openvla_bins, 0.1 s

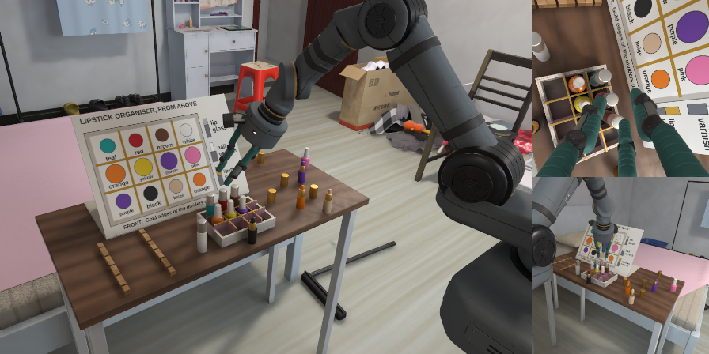R -94 -9 980, -52 65 55, -77 -63 2, 35. Base. Camera 1375, 6 -87 -48

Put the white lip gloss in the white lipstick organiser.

124 134 119 125 140 130 70 128 128 128
